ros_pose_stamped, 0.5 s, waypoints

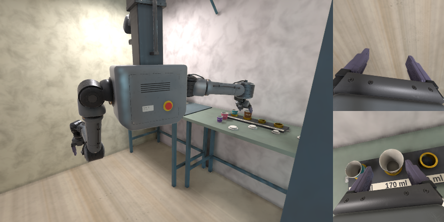R 195 -946 897, 16 -69 -70, -97 -23 0, 83. L 501 332 676, 7 -6 -100, -19 -98 4, 94. Base. Camera -745 277 1299, 86 -43 -28, -45 -89 -1
right_pose: {position: {x: 0.1946, y: -0.9462, z: 0.8971}, orientation: {x: 0.722, y: -0.573, z: 0.303, w: 0.240}}
right_gripper: {position: 0.0829}
left_pose: {position: {x: 0.5007, y: 0.3315, z: 0.6764}, orientation: {x: 0.995, y: -0.094, z: 0.038, w: 0.026}}
left_gripper: {position: 0.0940}
base: {forward: 0.0000, left: 0.0000, turn_left: 0.000}

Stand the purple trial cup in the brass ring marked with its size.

right_pose: {position: {x: 0.2209, y: -0.8287, z: 0.9043}, orientation: {x: 0.759, y: -0.533, z: 0.306, w: 0.216}}
right_gripper: {position: 0.0614}
left_pose: {position: {x: 0.5004, y: 0.3320, z: 0.6765}, orientation: {x: 0.995, y: -0.094, z: 0.038, w: 0.025}}
base: {forward: 0.0002, left: 0.0001, turn_left: 0.000}
